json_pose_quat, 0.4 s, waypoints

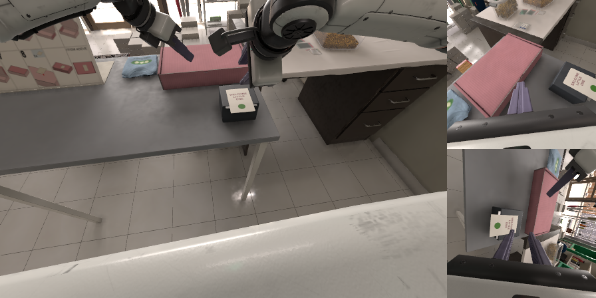R 529 -138 982, 69 -2 -72, 72 -2 69, 40. L 703 4 949, 41 -49 -77, -76 -65 0, 0. Base. Head -10 56. Camera 139 -12 1218, 55 -10 -83, -18 -98 0
{"right": {"position": [0.529, -0.138, 0.982], "rotation": [0.266, 0.666, 0.646, 0.262], "gripper": 0.040}, "left": {"position": [0.703, 0.004, 0.949], "rotation": [0.144, 0.854, -0.394, 0.308], "gripper": 0.000}, "base": [0.000, 0.000, 0.000], "head": [-0.176, 0.978]}

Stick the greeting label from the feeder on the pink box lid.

{"right": {"rotation": [0.265, 0.667, 0.646, 0.260]}, "left": {"position": [0.704, 0.005, 0.948], "rotation": [0.143, 0.856, -0.389, 0.309], "gripper": 0.004}, "base": [-0.049, 0.000, -0.002]}
